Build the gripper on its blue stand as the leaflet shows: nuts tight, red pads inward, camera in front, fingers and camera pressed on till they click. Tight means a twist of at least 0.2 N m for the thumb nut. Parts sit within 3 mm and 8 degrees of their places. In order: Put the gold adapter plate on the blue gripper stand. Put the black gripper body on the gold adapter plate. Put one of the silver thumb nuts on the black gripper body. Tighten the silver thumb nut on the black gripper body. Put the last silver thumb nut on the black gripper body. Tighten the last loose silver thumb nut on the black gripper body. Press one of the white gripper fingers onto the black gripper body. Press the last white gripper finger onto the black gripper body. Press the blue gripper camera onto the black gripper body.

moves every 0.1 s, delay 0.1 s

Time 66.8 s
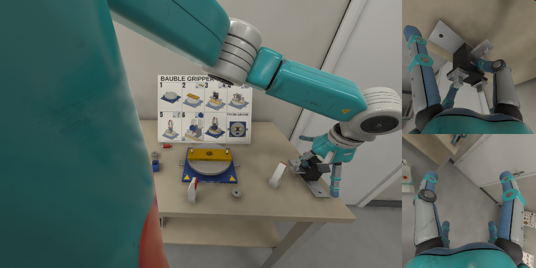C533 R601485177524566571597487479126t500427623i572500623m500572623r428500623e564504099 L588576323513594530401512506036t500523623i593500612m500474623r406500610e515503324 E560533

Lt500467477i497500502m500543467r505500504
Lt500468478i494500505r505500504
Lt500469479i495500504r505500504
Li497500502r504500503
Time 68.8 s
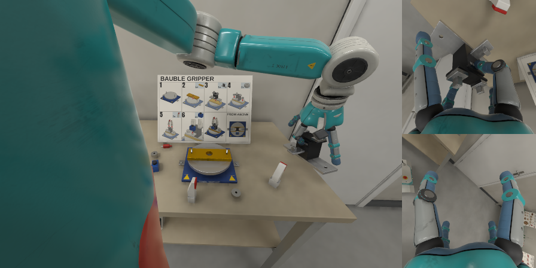C533 R601485177524566571597487479126t500427623i572500623m500572623r428500623e564504099 L575554331528595517408531476033t500521622i583500619m500475623r424500622e492497347 E560533

L449480516490473490500
L448483513491471495500
L447486510491470497500
L447488507492470498500e454496509
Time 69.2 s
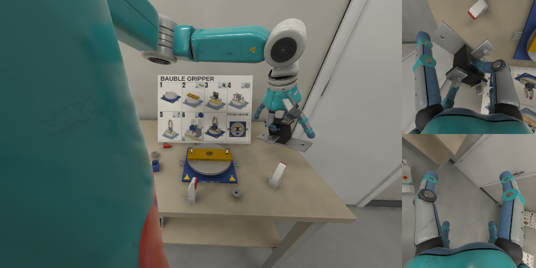C533 R601485177524566571597487479126t500427623i572500623m500572623r428500623e564504099 L553548337531594517431534436033t500521622i583500619m500475623r424500622e469496356 E560533

L445490504492469499500e456497505
L445491502493470502500e460492504
L449493501495472511500
L453496500495473520500
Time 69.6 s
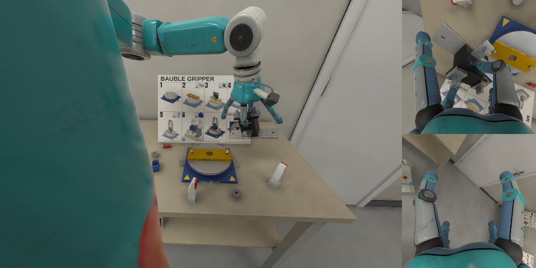C533 R601485177524566571597487479126t500427623i572500623m500572623r428500623e564504099 L529545339517597519464524410033t500521622i583500619m500475623r424500622e454493358 E560533

L458500499496476525500
L461505498496480526500e511492502
L467512498497483523500e512488503
L475517499499487516500e507496501
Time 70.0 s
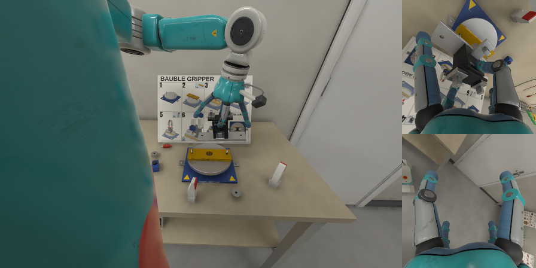C533 R601485177524566571597487479126t500427623i572500623m500572623r428500623e564504099 L512548339477596514488511401033t500521622i583500619m500475623r424500622e457489359 E560533

L486520499500493508500e503505499
L494518499500498503500
L499509499
L500501499500500500500
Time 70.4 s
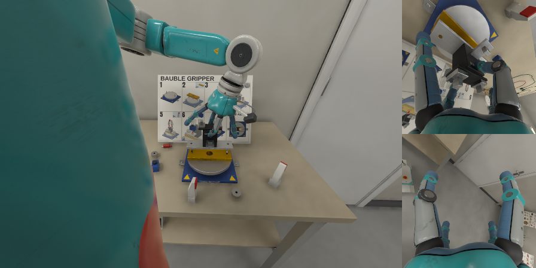C533 R601485177524566571597487479126t500427623i572500623m500572623r428500623e564503099 L508555338469594512493511401033t500521622i583500619m500475623r424500622e458491358 E560533

hold
hold
hold
hold
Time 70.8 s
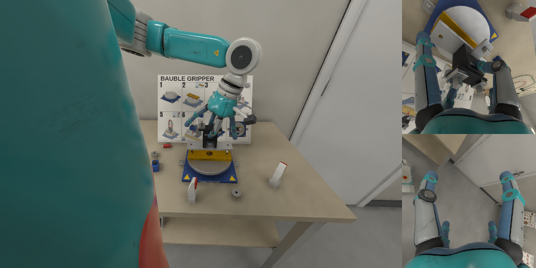C533 R601485177524566571597487479126t500427623i572500623m500572623r428500623e564503099 L508555338469594512493510401033t500521622i583500619m500475623r424500622e458491358 E560533

L500498500
hold
hold
hold
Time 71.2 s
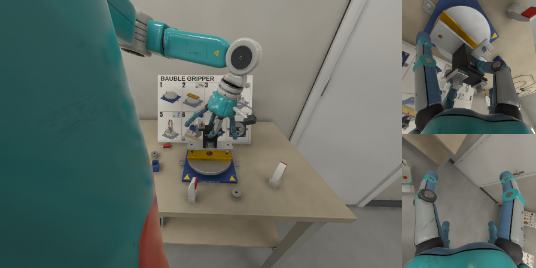C533 R601485177524566571597487479126t500427623i572500623m500572623r428500623e564503099 L508555339469594512493510401033t500521622i583500619m500475623r424500622e458491358 E560533

L500499499
L500502500500500501500
L500503500
L500503500
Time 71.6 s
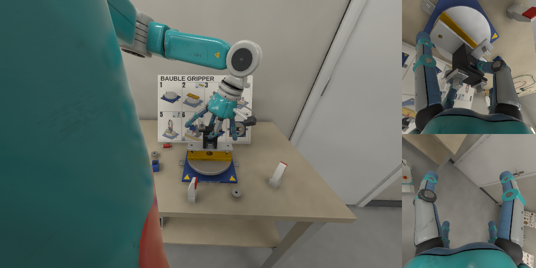C533 R601485177524566571597487479126t500427623i572500623m500572623r428500623e564503099 L508557339468594512493510401033t500521622i583500619m500475623r424500622e458492358 E560533

L500503500
L499503499
L499503499
L500503500
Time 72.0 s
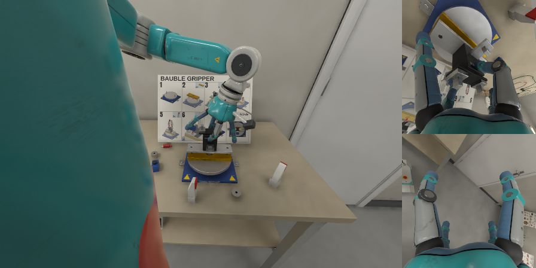C533 R601485177524566571597487479126t500427623i572500623m500572623r428500623e564503099 L508559339468594512493510401033t500521622i583500619m500475623r424500622e458493358 E560533

L500503500
L500502499
L500502499
L500502500
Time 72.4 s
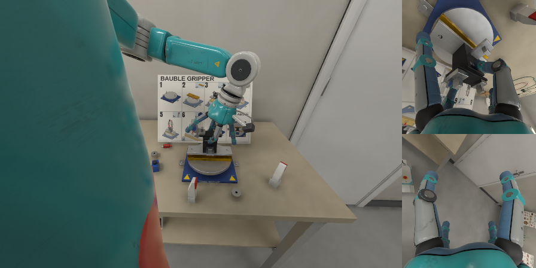C533 R601485177524566571597487479126t500427623i572500623m500572623r428500623e564503099 L508561339468594512493510401033t500521622i583500619m500475623r424500622e459495357 E560533

L500503500
L499503500
L499503499
L500503499
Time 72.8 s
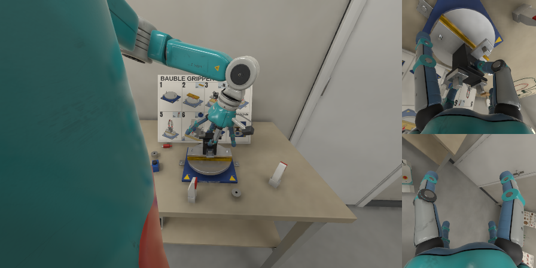C533 R601485177524566571597487479126t500427623i572500623m500572623r428500623e564503099 L508563339468594512493510401033t500521622i583500619m500475622r424500622e459496357 E560533

L500504500
L500506500
L500506500
L500506500
Lt500471482m500543467
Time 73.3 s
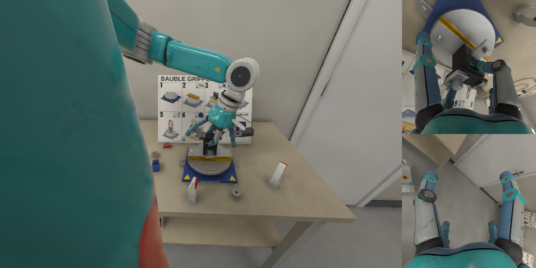C533 R601485177524566571597487479126t500427623i572500623m500572623r428500623e564504100 L508564339468594513493511401033t500521622i583500619m500475622r424500622e459496357 E560533

hold
Lt500470479m500542468
L499507500t500476486m500540474
Lt500488496i497500501m500525491r501500500
Lt500516507i494500503m500491506r502500501
Lt500541505i492500504m500462504r502500501
Lt500547500i493500503m500459501r502500501
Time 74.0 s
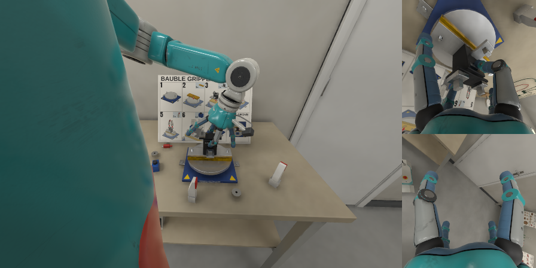C533 R601485177524566571597487479126t500427623i572500623m500572623r428500623e564503099 L508565339468594512493511401045t500529627i579500621m500471626r426500622e459497357 E560533

Lt500529497m500464495
Lt500525495
Lt500528493
L499500493499500500500t500531491
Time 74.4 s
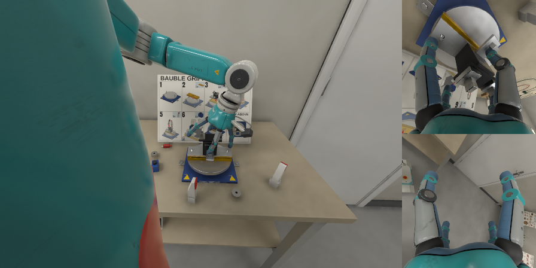C533 R601485177524567571597487479126t500427623i572500623m500572623r428500623e564503099 L508565340469594513494511401105t500548629i573500623m500430624r427500623e459496357 E560533

L499500493t500529491i498500500m500501500r503500500
L499493491t500509494i489500500m500510500r511500500
L499483490t500505495i489500500m500512500r512500500
L500471492t500505496i490500499m500510499r511500499
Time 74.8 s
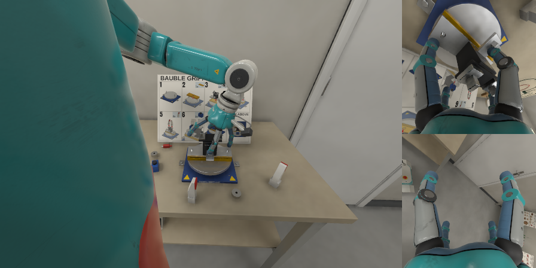C533 R601485177524566571597487479126t500427623i572500623m500572623r428500623e564503099 L508562339469594512494511401102t500553624i563500624m500437624r437500624e458495357 E560533

L500464497t500500499i490500499m500510499r511500499
L505469496499503497500t500496500i490500500m500511500r511500500
L511480490498506493500t500495500i489500500m500512500r512500500
L518495482498509488500t500494500i488500500m500512500r513500500
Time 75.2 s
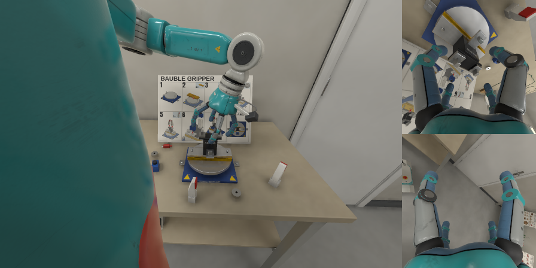C533 R601485177524566571597487479126t500427623i572500623m500572623r428500623e564503099 L511551337474596512490510401088t500551623i551500623m500450623r450500623e458489359 E560533

L521508476498511484500t500494500i489500500m500510500r505500500
L523518470498515482500t500494500i495500500m500505500r505500500
L524523465497519483500t500493500i496500500m500503500r503500500
L522525458495521491500t500497500i489500499m500511499r512500499
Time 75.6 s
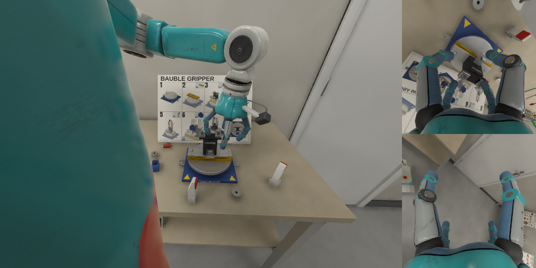C533 R601485177524566571597487479126t500427623i572500623m500572623r428500623e564503099 L520556326497599512474510404073t500545623i542500623m500458623r457500623e460496357 E560533

L519525455493520501500i498500500m500501500r502500500
L513527463493516504500t500498500
L506530475495512502500
L501528486497507501500
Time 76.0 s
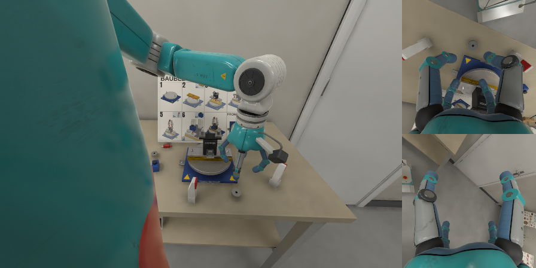C533 R601485177524566571597487479126t500427623i572500623m500572623r428500623e564503099 L526568310500600502450502413067t500542623i539500623m500461623r461500623e469507351 E560533

L499521495498503500500
L499512499
hold
hold
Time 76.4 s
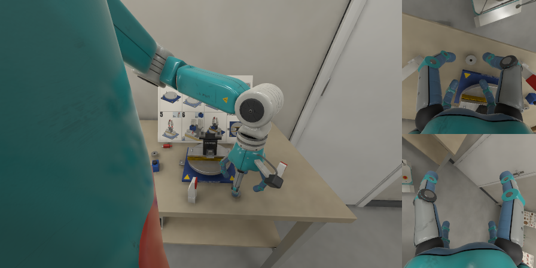C533 R601485177524566571597487479126t500427623i572500623m500572623r428500623e564503099 L527576307500600500446500416067t500540623i540500623m500460623r460500623e469510350 E560533

hold
L499502499t500495500i495500500m500505500r505500500
L497506499
L496511499t500495500i495500500m500505500r505500500
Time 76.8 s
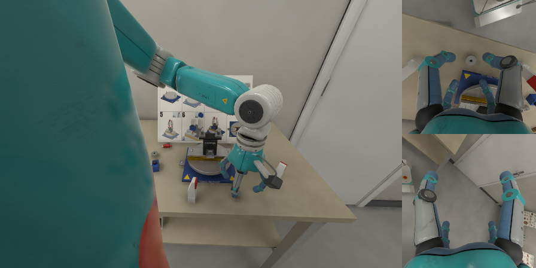C533 R601485177524566571597487479126t500427623i572500623m500572623r428500623e564503099 L526578307500600500446500416061t500537623i537500623m500463623r463500623e469510349 E560533

L497516500t500495500i494500500m500505500r505500500
L498520499t500495500i494500500m500505500r505500500
L500521499t500495500i494500500m500505500r505500500
L500517500t500495500i494500500m500505500r505500500
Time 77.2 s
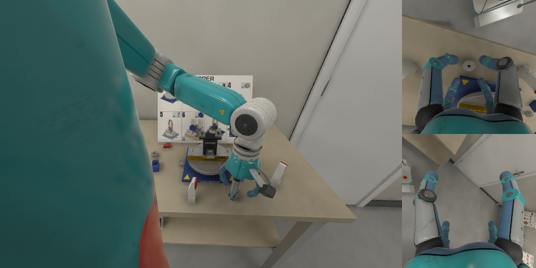C533 R601485177524566571597487479126t500427623i572500623m500572623r428500623e564503099 L525585307500600500446500416051t500532623i531500623m500468623r468500623e469514347 E560533

L499511501t500495500i494500500m500505500r505500500
L499505500t500495500i494500500m500505500r505500500
Lt500495500i494500500m500505500r505500500
Lt500495500i494500500m500505500r505500500
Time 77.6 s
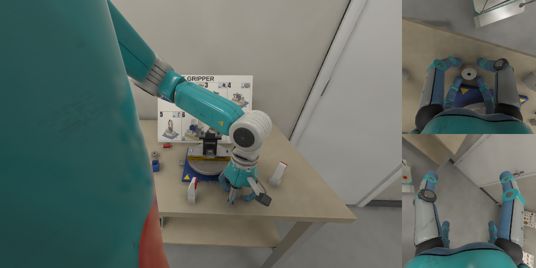C533 R601485177524566571597487479126t500427623i572500623m500572623r428500623e564503099 L525589307500600500446500416039t500525623i525500623m500473623r473500623e468515347 E560533

Lt500495500i494500500m500505500r505500500
Lt500495500i494500500m500505500r505500500
Lt500495500i494500500m500505500r505500500
Lt500495500i494500500m500505500r505500500
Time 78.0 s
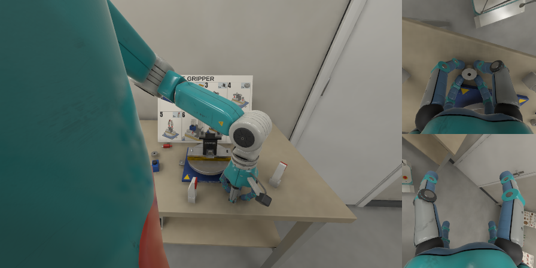C533 R601485177524566571597487479126t500427623i572500623m500572623r428500623e564503099 L525589307500600500446500416026t500519623i518500624m500480623r479500623e468515347 E560533

Lt500495500i499500500m500506500r501500500
Lt500497498i495500497m500504498r505500498
Lt500491495i486500493m500513494r514500494
Lt500485492i478500488m500521488r521500489
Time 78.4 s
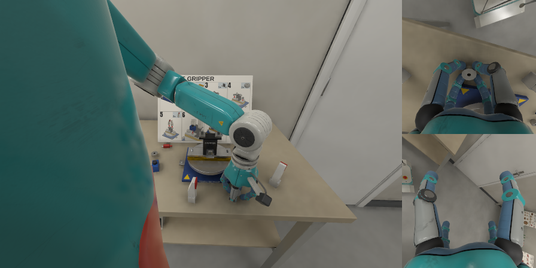C533 R601485177524566571597487479126t500427623i572500623m500572623r428500623e564503099 L525589307500600500446500416022t500517624i516500623m500481624r480500623e468515347 E560533

Lt500484491i477500486m500523487r523500487
L500498499
L500489500i478500487r522500488
L500479501500498499500
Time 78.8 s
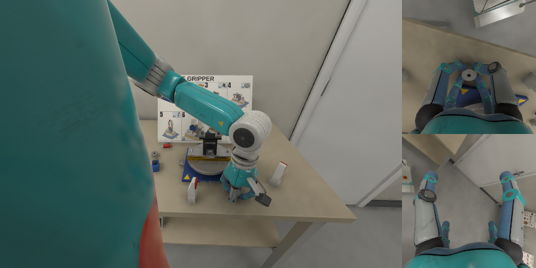C533 R601485177524566571597487479126t500427623i572500623m500572623r428500623e564503099 L525589307500600500446500416020t500516623i515500623m500482623r482500623e468514347 E560533

L501473507501490499500
L501470515501481498500
L501472523501472496500e482491507
L499478528501466494500
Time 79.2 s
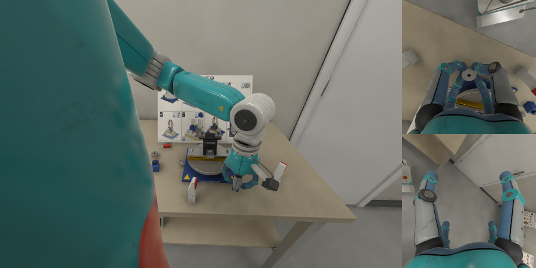C533 R601485177524566571597487479126t500427623i572500623m500572623r428500623e564503099 L526578311502600501464502407020t500516623i515500623m500482623r482500623e464510350 E560533

L499481530500463495500
L500482529499462496500
L502481528498462500500
L503480528496464504500
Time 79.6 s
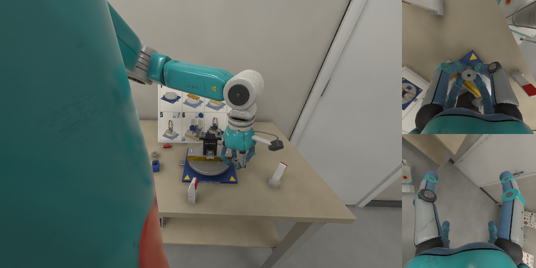C533 R601485177524566571597487479126t500427623i572500623m500572623r428500623e564504099 L526570324507600504518502402020t500516623i515500623m500482623r482500623e457507352 E560533

L505480527496468504500
L504484526497472504500
L500497521498479503500
L496509516499486501500
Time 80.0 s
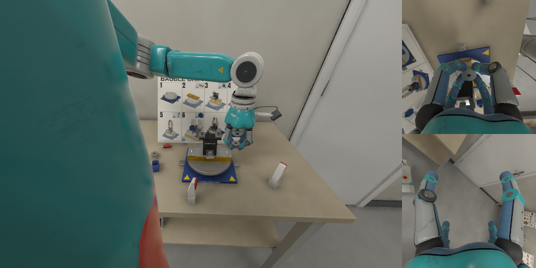C533 R601485177524566571597487479126t500427623i572500623m500572623r428500623e564504099 L528564335500600500560500420020t500516623i515500623m500482623r482500623e458505354 E560533

L491515508499493500500
L489514503
L492508500
L497502499
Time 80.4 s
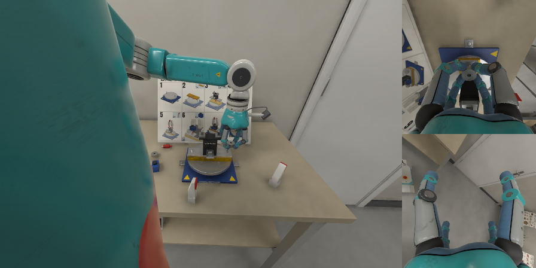C533 R601485177524566571597487479126t500427623i572500623m500572623r428500623e564504099 L525570339499600499567500426020t500516623i515500623m500482623r482500623e455506353 E560533

hold
L500499499
hold
L498499499500500501500
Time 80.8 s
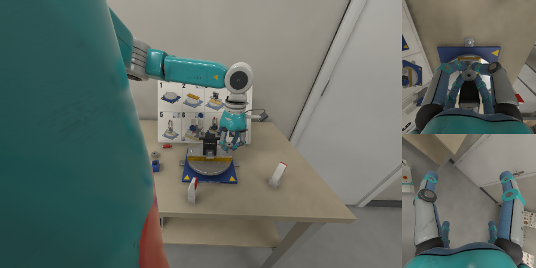C533 R601485177524566571597487479126t500427623i572500623m500572623r428500623e564504099 L524570338499600499567500426020t500516623i515500623m500482623r482500623e454506353 E560533

L497499499501500502500
L497501500
L498504500
L499503500
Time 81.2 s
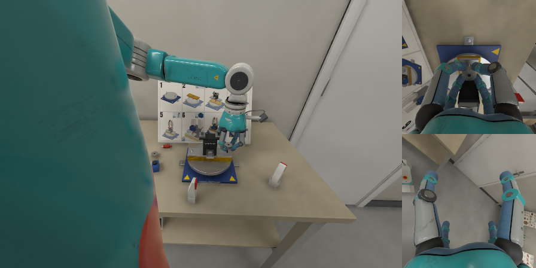C533 R601485177524566571597487479126t500427623i572500623m500572623r428500623e564504099 L523571338498600500567502426020t500516623i515500623m500482623r482500623e454507353 E560533

hold
hold
L500499500
L500499500499500500500
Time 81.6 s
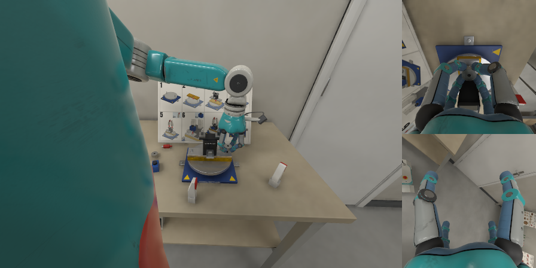C533 R601485177524566571597487479126t500427623i572500623m500572623r428500623e564504099 L523572338498600500567502426020t500516623i515500623m500482623r482500623e455507353 E560533

L500500500
L500502500
L499503500
L499503500
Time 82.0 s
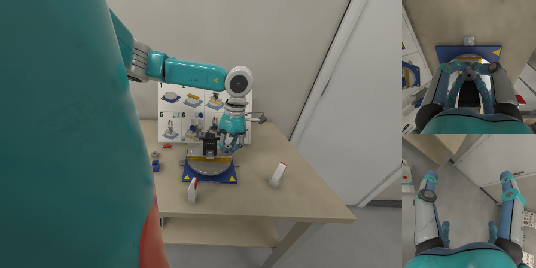C533 R601485177524566571597487479126t500427623i572500623m500572623r428500623e564504099 L524573338497600499567501426020t500516623i515500623m500482623r482500623e455507352 E560533

L499503500
L499503500
L499503500
L499504500
